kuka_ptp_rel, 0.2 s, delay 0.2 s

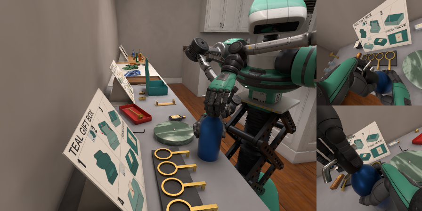R joints 110 1 -130 107 -163 78 24, 520 113 906, 59 69 -42, 76 -65 0, 77, tips 15 1 124, 21 92 125, 4 94 125, -12 93 121, -28 91 109. L joints -50 142 64 115 73 -75 93, 515 107 1008, 0 1 -100, -96 -27 0, 38, tips 18 -22 124, 22 -75 125, 4 -76 125, -13 -67 122, -28 -69 109. Torso joints 233. Base. Camera 996 523 1256, -47 -80 -37, -86 50 1

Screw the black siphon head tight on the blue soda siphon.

R: PTP_REL {A1 0.05, A2 -0.02, A3 0.04, A4 -0.01, A5 0.06, A6 -0.01, A7 -0.05}
R: GRIP(61.9)
L: PTP_REL {A1 -1.03, A2 -3.66, A3 0.84, A4 0.96, A5 -0.29, A6 4.90, A7 -9.38}
L: GRIP(23.5)
L: SET_thumb({thumb_x -1.0, thumb_y 3.0, thumb_z 2.0})
L: SET_index({index_x -0.5, index_y -1.8, index_z 1.1})
L: SET_middle({middle_x 0.0, middle_y -1.0, middle_z 1.0})
